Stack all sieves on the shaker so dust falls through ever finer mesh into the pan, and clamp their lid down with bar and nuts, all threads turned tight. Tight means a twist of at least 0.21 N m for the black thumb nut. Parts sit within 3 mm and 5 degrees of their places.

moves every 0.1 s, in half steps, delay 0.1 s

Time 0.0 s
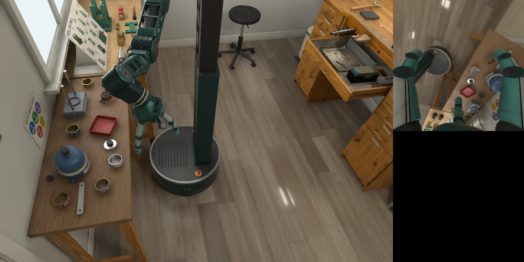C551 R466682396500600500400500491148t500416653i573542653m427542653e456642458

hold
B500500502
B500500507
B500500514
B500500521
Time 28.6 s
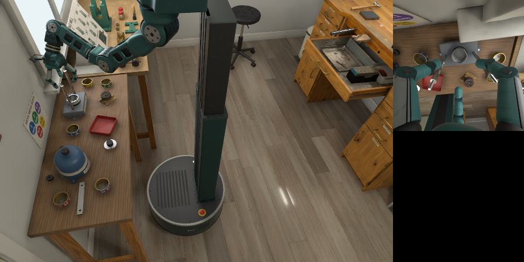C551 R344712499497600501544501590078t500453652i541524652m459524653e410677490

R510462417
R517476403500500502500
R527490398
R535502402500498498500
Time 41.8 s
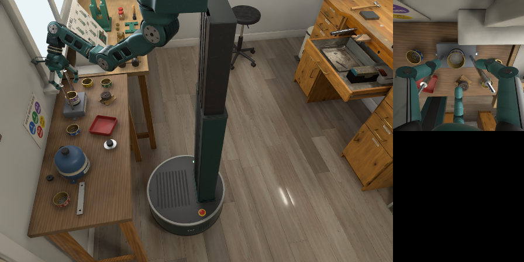C551 R343718503494600502533500595078t500453652i541524652m459523652e410676491

R490516543508508530500
R502514542503518528500
R506508540499526522500
R504504534495532512500
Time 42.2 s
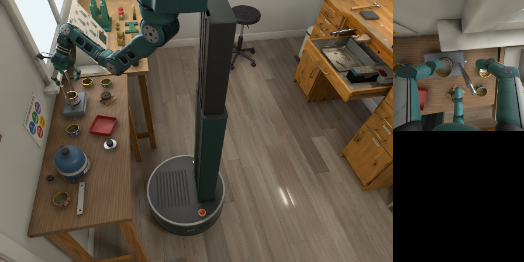C551 R341721513473596508543505590078t500453652i541524652m459523652e420685493

R500502532490534505500
R496504532490534501500
R494506532490534497500
R492508536490536497500
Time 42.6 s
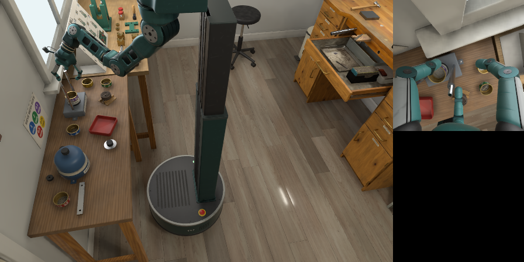C551 R341722520474596507565512575078t500453652i541524652m459523652e421685495

R496516542490536497500
R501522548490534497500
R507528550492534496500
R515536549492536496500
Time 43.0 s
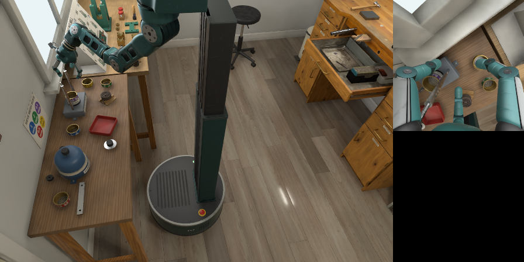C551 R341727530479598506583514554078t500453652i541524652m459523652e421683499

R520542543494536496500
R526546541494536494500
R524548539494534496500
R518548537496534496500
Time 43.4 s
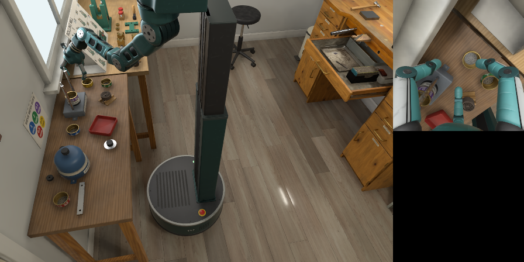C551 R345735538484599505594514532078t500453652i541524652m459523652e423684500

R514542531498530496500
R509530524498522498500
R505520516498514500500
R502512508500508500500
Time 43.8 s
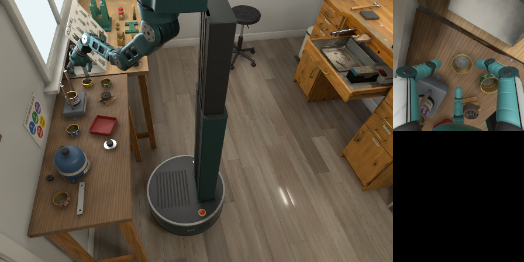C551 R348744545487599505599512512078t500453652i541524652m459523652e424683502

R502506504
hold
hold
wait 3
R500510500t500505500i496498500m504498500
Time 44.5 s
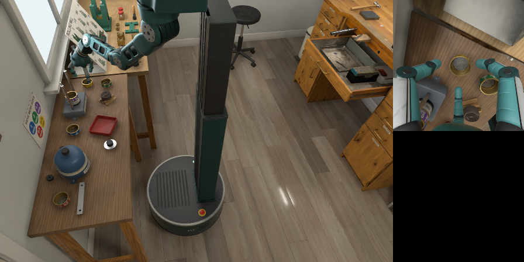C551 R348745546487599506599512510078t500453652i541524652m459523652e424683502

R500524500500502498500
R500538500i496498500
R500546502500500500500t500503499i495497499m505497499
R500540502t500501500i499499500m501499500
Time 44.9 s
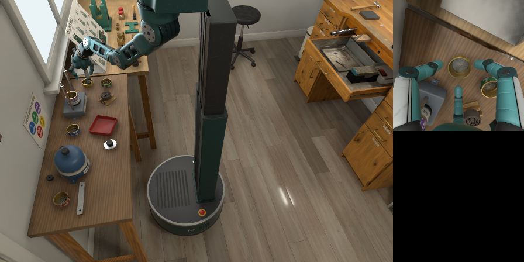C551 R348751546488599506599511510069t500457652i537522652m463521652e422681504

R500530500t500503500i496498500m504498500
R500518500t500500501i501501501m499501501
hold
R500502500m498501500
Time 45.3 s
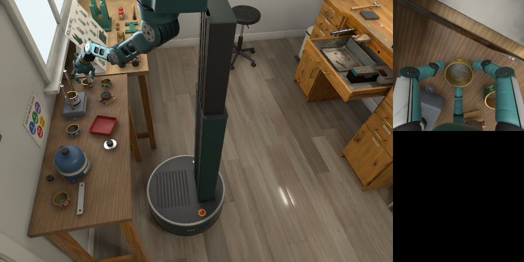C551 R348757546488599506599512510065t500459652i535520652m465520653e421679505

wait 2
R500500500
Rt500503500i497498500m502499500
Rt500506500i495497500m504498500
hold
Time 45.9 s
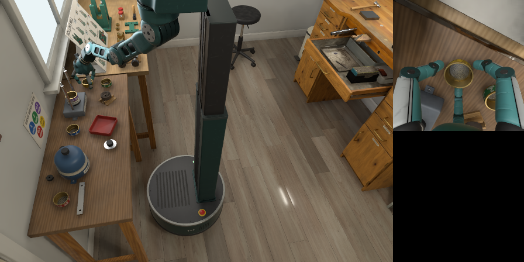C551 R348757546488599506599512510065t500460653i535520653m464521652e421678505

Rt500506500i495497500m504498500
Rt500506500i495497500m504498500
Rt500501500i499500500m504498500
Rm504498500
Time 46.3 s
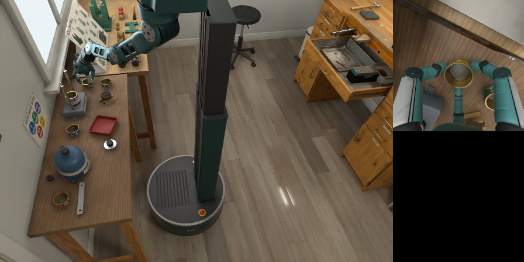C551 R348757546488599506599512510055t500465653i531518653m468518653e421678505

Rt500507498i493496498m506497498
Rt500513496i486492495m511494496
Rt500517495i481489493m516491494
R500496500m516491494
R500484500t500515495
R502470498i482489493
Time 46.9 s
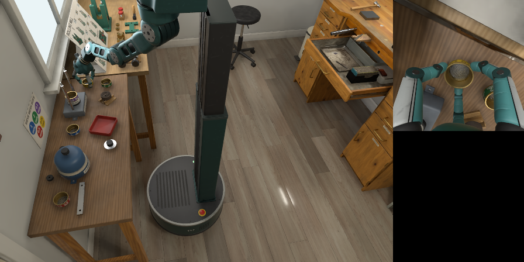C551 R348756546488599506599512510052t500467653i530518652m470517652e421679504

R509460489500498500500
R519454475500496502500
R532454456500492502500
R545454440500490500500
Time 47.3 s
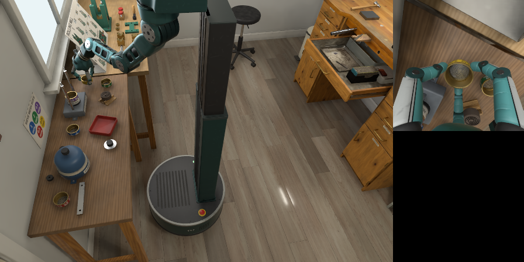C551 R352746540486599505598513513052t500467653i530518652m470517652e429689498

R552452431500488500500
R550450427500488502500
R540450426500488502500
R524450427500488500500
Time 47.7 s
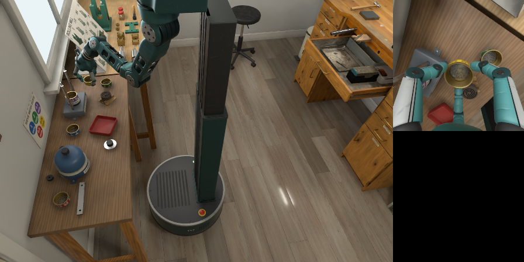C551 R363736525484599505597514521052t500467653i530518652m470517652e440699487

R496454432498488498500
R471458435498488498500
R447458439500488498500
R431456442500490498500
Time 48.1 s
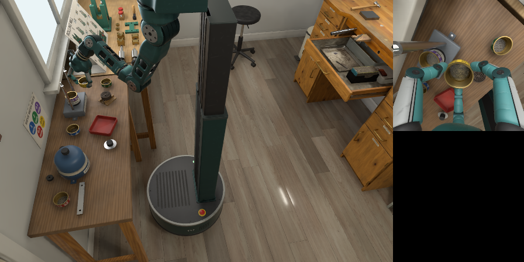C551 R358726511485599504595513530052t500467653i530518652m470517652e436698484

R433456452498492498500
R446460461498494498500
R460476472500494498500
R477498483
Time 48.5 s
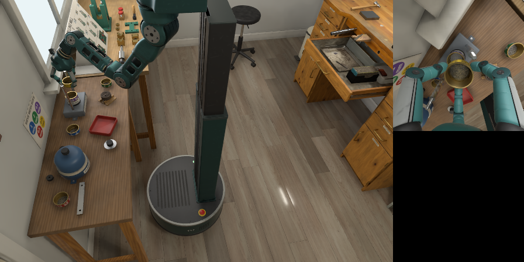C551 R347719502486599502593512534052t500467653i530518652m470517652e427693483

R490528493
R496552498
R500556500
R502546500
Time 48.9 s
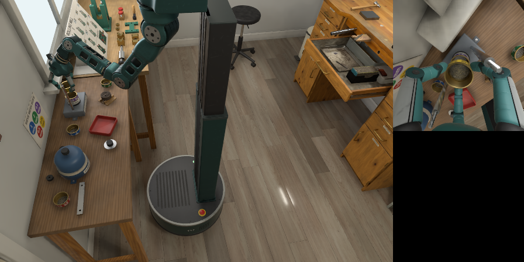C551 R344726501487599502593511535052t500467653i530518652m470517652e425693482

R502530500
R500516500
hold
Ri482488493m516492494
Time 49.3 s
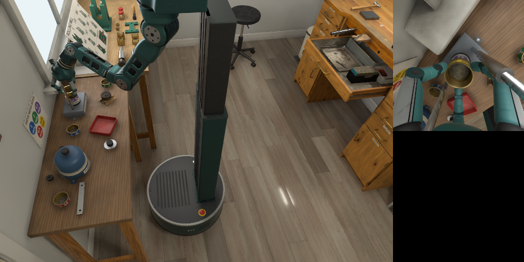C551 R344732501487599502593512535052t500467653i530518652m470517652e428695481

Ri482488493m516492494
Ri483488493m516492494
Ri483488493m516492494
Ri483488493m516492494
Ri483488493m516492494
Ri483488493m516492494
R500500500i483488493m516492494
R500506500i483488493m516492494
R500514500i483488493m516492494
R500516500i483488493m516492494
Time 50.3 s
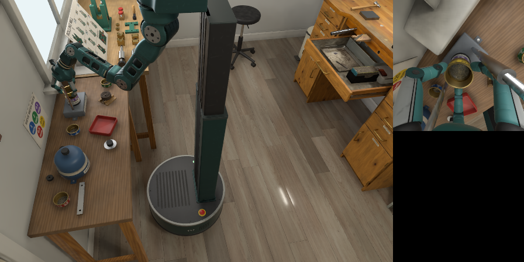C551 R344733501487599502593512535052t500467653i530518652m470517652e428695481

R500514500i483488493m516492494
R502510498i483488493m516492494
R502506498502500500500i483488493m516492494
Ri483488493m516492494
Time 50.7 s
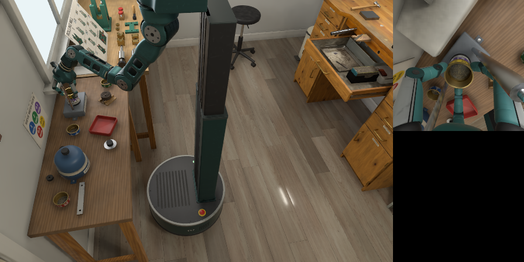C551 R345736501487599502593512535052t500467653i530518652m470517652e428695481

Ri483488493m516492494
Ri483488493m516492494
Ri483488493m516492494
Rt500512496i486490495m513494496
Rt500504499i495496499m505498499
Rt500499500i501500500m499500500
Rt500499500
Rt500499500i501501500m499501500
Rt500498500i502501500m498501500
Rt500494500i504502500m495503500
Rt500488500i509505500m491505500
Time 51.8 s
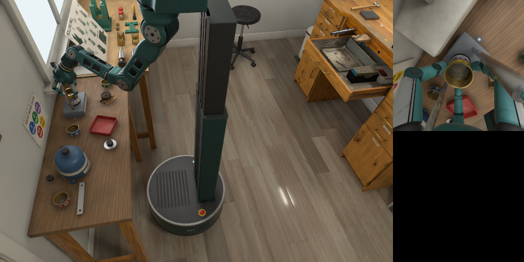C551 R345736501487599503593511535058t500463653i533519653m468519652e428695481

hold
Rt500494500
Ri502501500
hold
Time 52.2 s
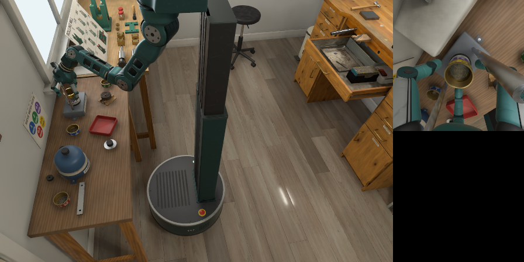C551 R345736501487599502593511535077t500453653i541524653m460523652e428695481

hold
R500486500
R500468500
R500442498
R500420498
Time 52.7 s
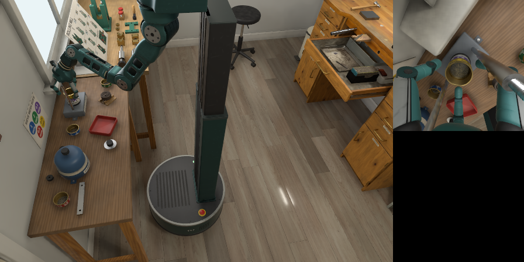C551 R345733501487599503593511535077t500453653i541524653m460523652e428695481

R504408496500498498500
R509406487500496498500
R518416471500492498500
R526430453500488498500
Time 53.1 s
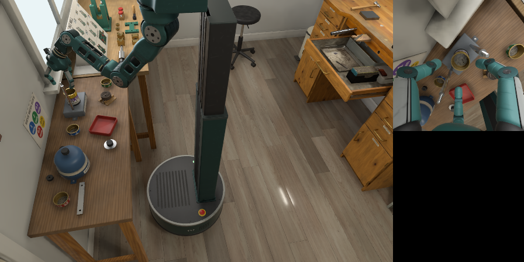C551 R346712499487599503592511537077t500453653i541524653m460523652e422691483

R528450432502488498500
R526468417502488496500
R521488405500488496500
R517500399500488496500
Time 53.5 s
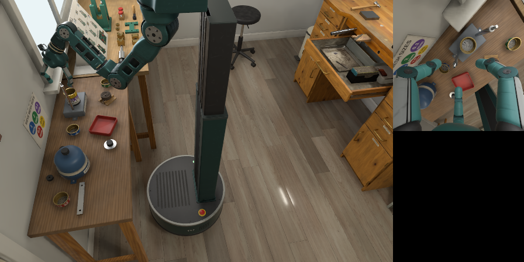C551 R352702486488599503589510544077t500453653i541524653m460523652e421691478

R515508399500488496500
R515512399500490498500
R517514399500490498500
R519516399500490498500
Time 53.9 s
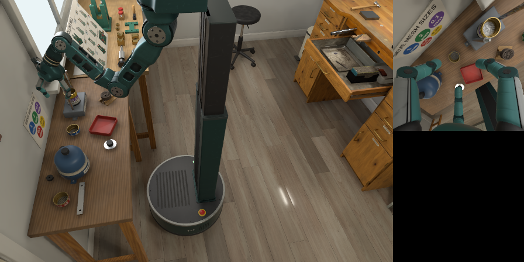C551 R356704461490599503585508553077t500453653i541524653m460523652e424694465

R519518399500488498500
R521518399500488498500
R521518401500490498500
R519520403500490498500
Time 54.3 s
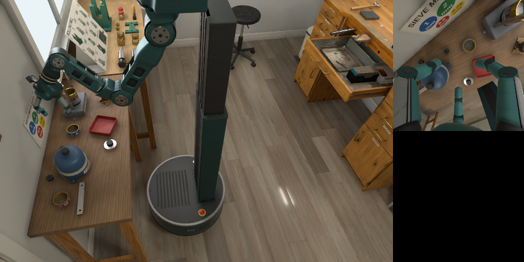C551 R359707441491600502581506559077t500453653i541524653m460523652e427696457

R519522403500488498500
R519522401500488498500
R519524401500488498500
R519526401498490498500
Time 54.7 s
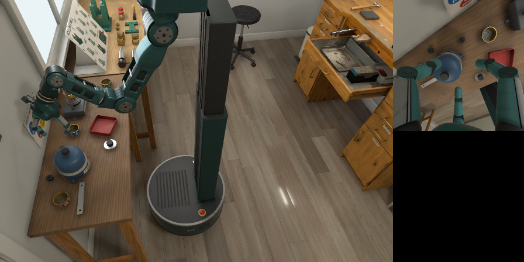C551 R364712417493600502575504566077t500453653i541524653m460523652e430696446

R517528403498490498500
R517530405500488498500
R515536407500488498500
R513544407498488498500
